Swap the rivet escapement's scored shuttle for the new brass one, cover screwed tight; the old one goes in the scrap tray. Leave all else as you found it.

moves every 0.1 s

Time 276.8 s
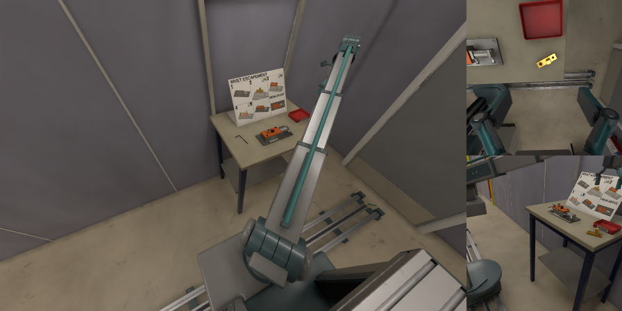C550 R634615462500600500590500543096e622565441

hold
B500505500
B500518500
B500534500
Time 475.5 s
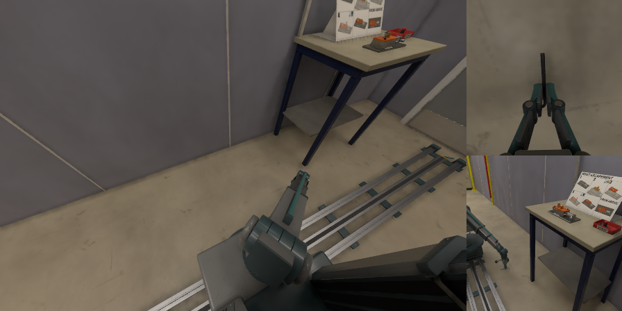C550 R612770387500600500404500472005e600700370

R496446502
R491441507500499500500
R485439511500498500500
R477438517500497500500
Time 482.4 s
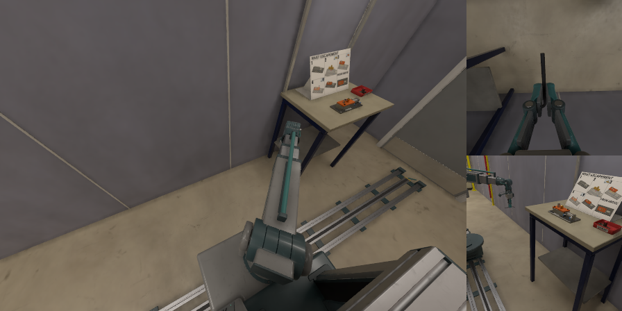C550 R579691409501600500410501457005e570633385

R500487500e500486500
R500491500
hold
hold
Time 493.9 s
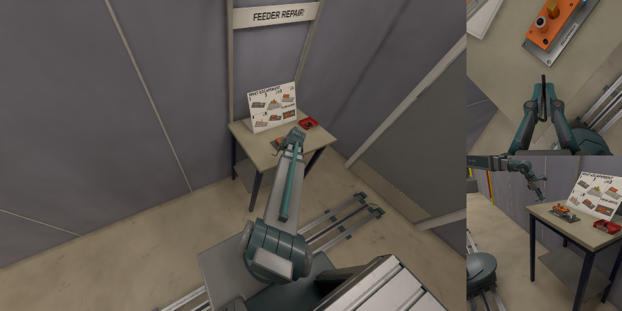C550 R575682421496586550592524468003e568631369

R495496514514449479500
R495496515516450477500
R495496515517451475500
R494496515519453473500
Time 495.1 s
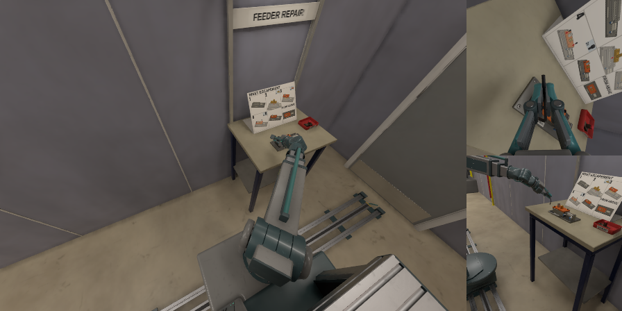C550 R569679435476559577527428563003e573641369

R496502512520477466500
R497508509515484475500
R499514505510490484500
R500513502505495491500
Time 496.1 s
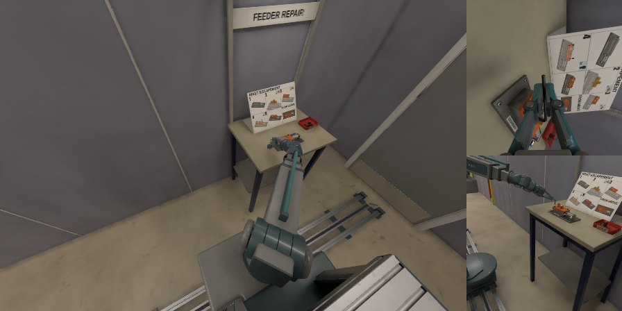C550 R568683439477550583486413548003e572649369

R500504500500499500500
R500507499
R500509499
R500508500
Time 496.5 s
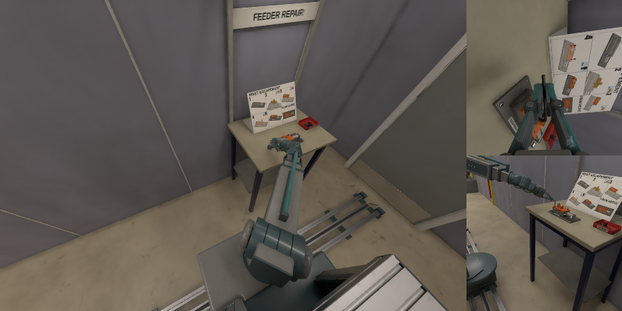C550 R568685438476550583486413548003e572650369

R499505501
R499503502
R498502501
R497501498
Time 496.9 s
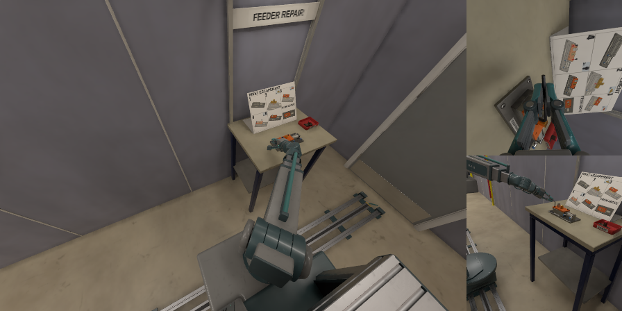C550 R568686439476550583486413548003e572651369

R498501497
R500501496
R502501497
R503501499
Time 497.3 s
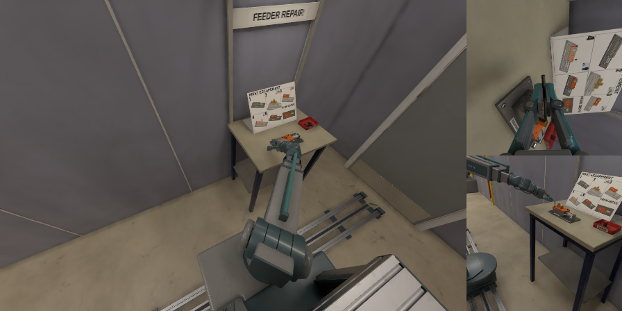C550 R568686438476550583485413547003e572651368

R502502502
R501502504
R499502504500503501500
R499502503500505500500
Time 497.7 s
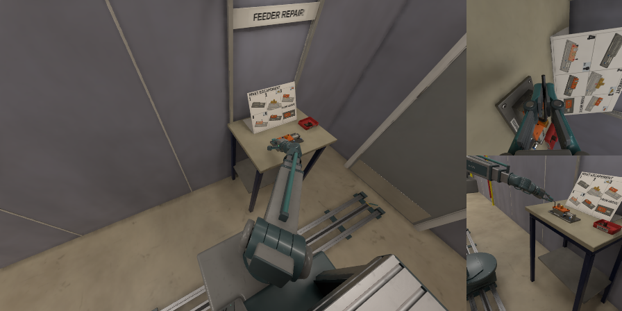C550 R568686439476550583486413548003e572651369

R498502505500509500500
R498502507500514500500
R498502510500519501500
R499502512500522501500
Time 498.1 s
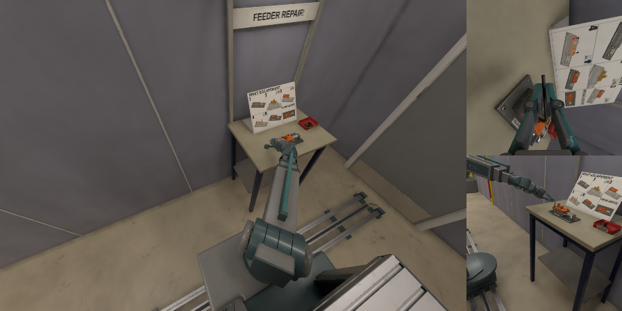C550 R568687441488550586492414550003e566652370

R500502512500522501500
R500501512500522501500
R501501511501520502500
R501501511501519502500
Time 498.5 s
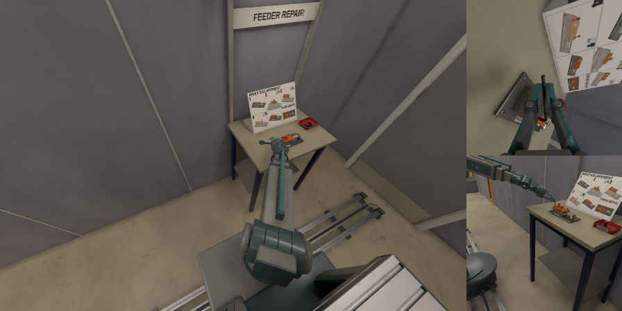C550 R568687444508551586503414551003e557651372

R501501510501517502500
R502502510501517502500
R502502511501517502500
R503502512501519502500
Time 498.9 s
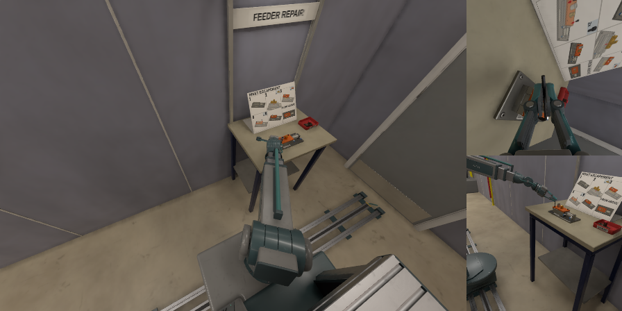C550 R568686447522550584511413549003e550652376

R505502513501520502500
R506502515501523502500
R508502516501525501500
R509502516501526501500
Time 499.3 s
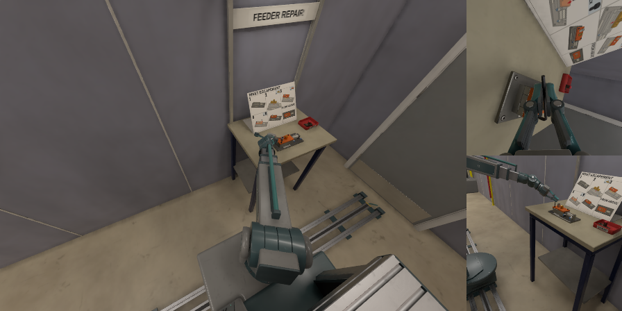C550 R569686450543550575523414544003e542652384

R511502516501526501500
R512502515502526501500
R513502514502526501500
R514502514502526501500
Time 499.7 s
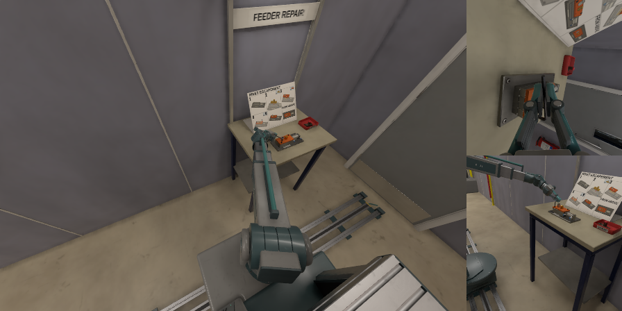C550 R571686454562550560534413536003e535652396

R515502513502526501500
R517502512502526501500
R518502511502526501500
R519502510501526501500
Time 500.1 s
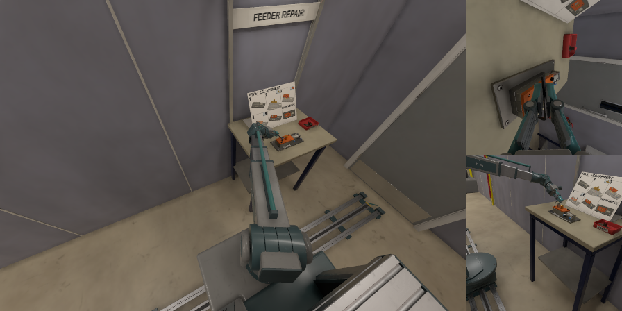C550 R575686457576550541544413525003e531653409

R520502509501526500500
R520502507501526500500
R521502506502526500500
R522502504502526500500
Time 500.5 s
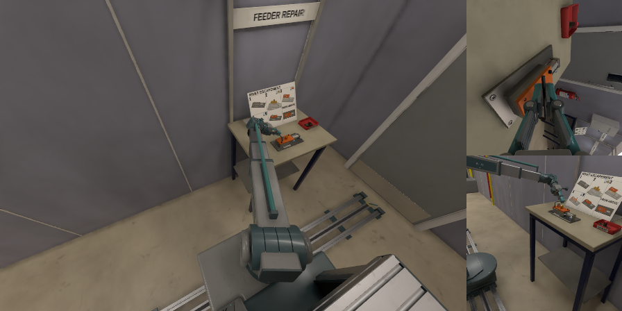C550 R579686459585550518549414512003e531653424

R523502503502526500500
R523502501502526500500
R524502499501526499500
R524502497501527499500
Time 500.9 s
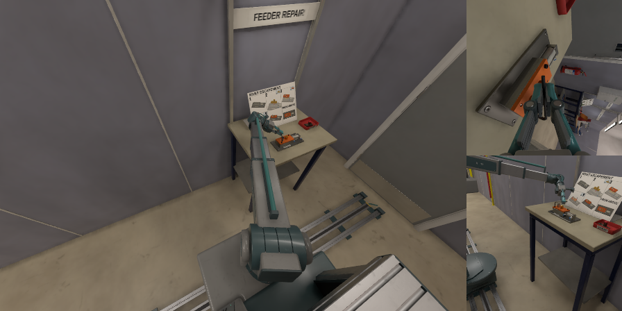C550 R583686460586550494550414498003e534653438

R524502496501527499500
R524502494501527499500
R522502493502523499500
R518502494502516499500
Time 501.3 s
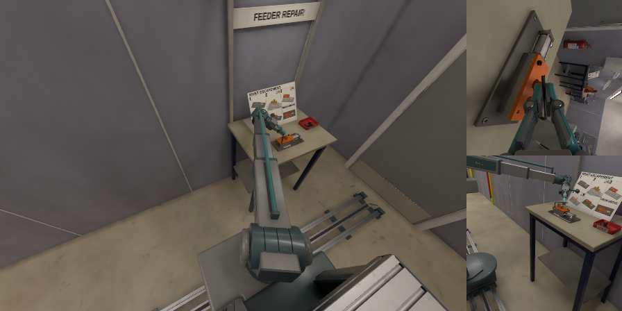C550 R587686456582550472548414485003e540653448

hold
R512502495
hold
hold
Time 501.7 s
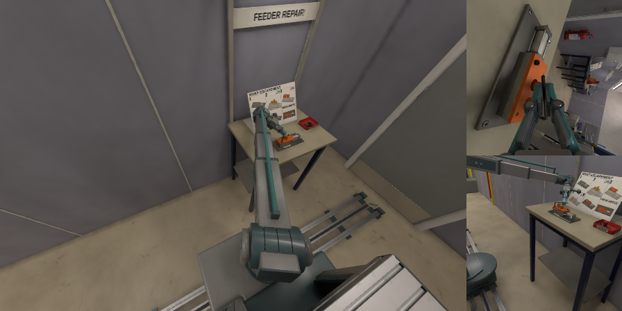C550 R588686455579550465547414480003e542653451

R507502497500500499500
R503501499498499500500
R500501500498498500500
R499501500499497500500
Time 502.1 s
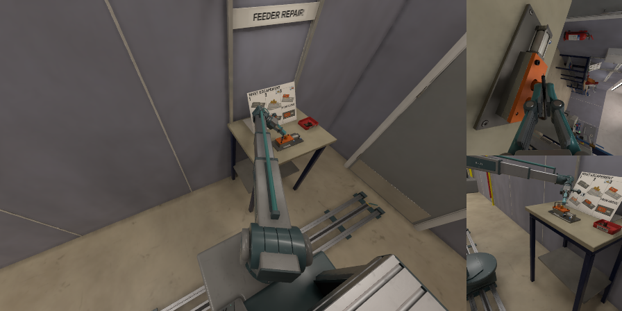C550 R588686459580550466547413483003e541654454

R498500501499495500500
R498500501500494500500
R498498501500495500500
R499496500
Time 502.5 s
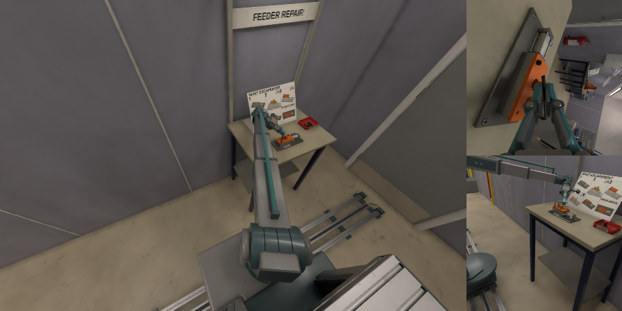C550 R587686459581550470548414485003e539654452

R500493500
R500491500
hold
hold
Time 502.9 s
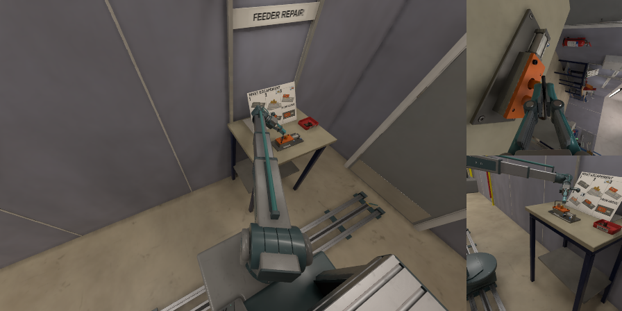C550 R587684459581550471548413486003e539652451

R500499500
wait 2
R500492500499498501500
R500484500498497503500
R499483500497493508500
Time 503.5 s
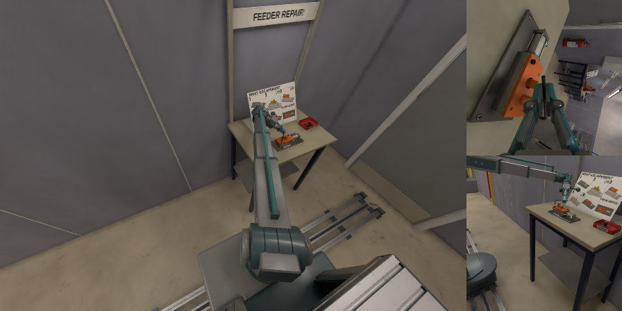C550 R587682459581551471549414487003e539649451

R499487500495490512500
R499493501492484518500
R499496501490478522500
R499498502490471527500
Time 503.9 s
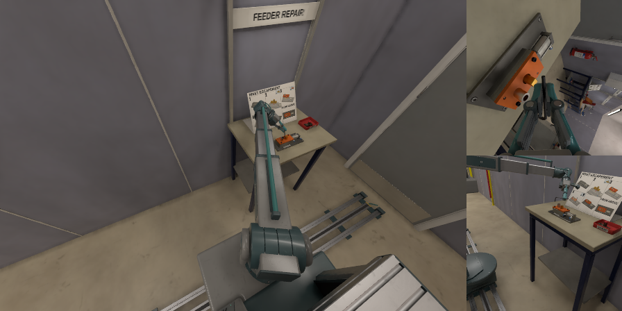C550 R586679459576562479564423503003e542641447

R498499501491465529500
R497500502493461530500
R497500502496457529500
R497501503501455526500
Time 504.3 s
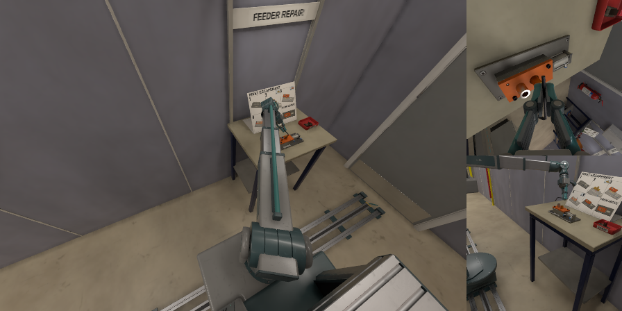C550 R586679460556583499577448538003e551631436

R497500503506453524500
R496500503512453519500
R496499503517453515500
R497498503523454509500
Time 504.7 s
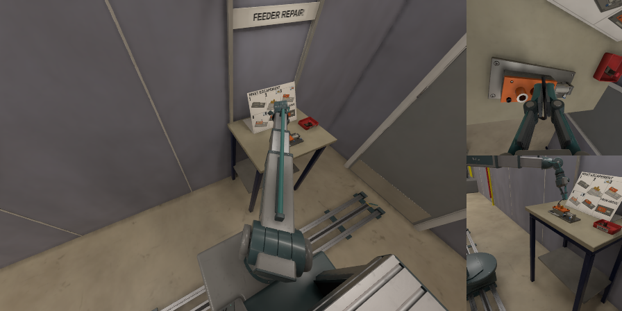C550 R584679461528592529559460570003e563627420

R497498503528456503500
R497498503534461495500
R498498503537467489500
R500499502536476483500
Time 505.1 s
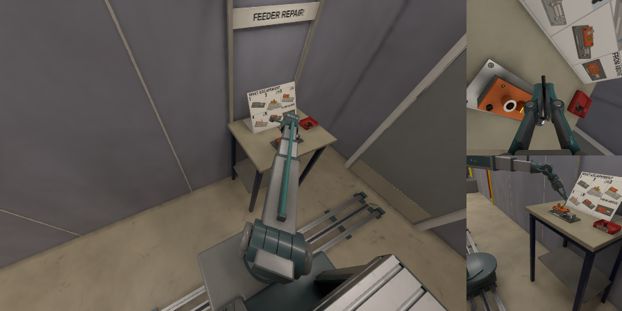C550 R583679462506576565525436573003e572634402

R501502501532485481500
R502509500523492484500
R502515499515497489500
R501514499
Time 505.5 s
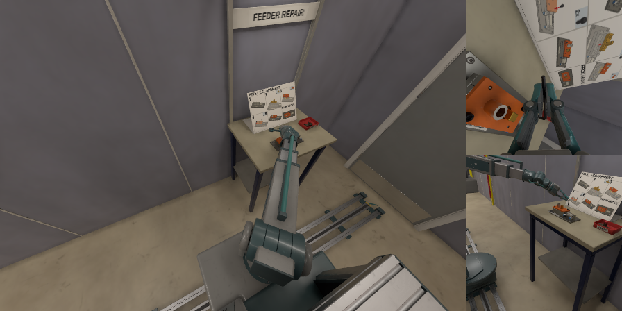C550 R583680463507552585503415552003e571646391

hold
R500504500
hold
hold
hold
